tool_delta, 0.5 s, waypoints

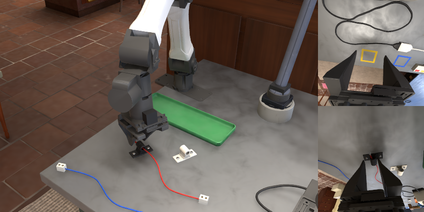R -58 597 712, 8 99 -14, 84 1 54, 35. L 303 511 383, 1 100 0, 79 -1 -61, 75. Camera 1495, 0 57 82, 100 0 0

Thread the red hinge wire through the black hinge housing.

R528504508499495506497 L500500500
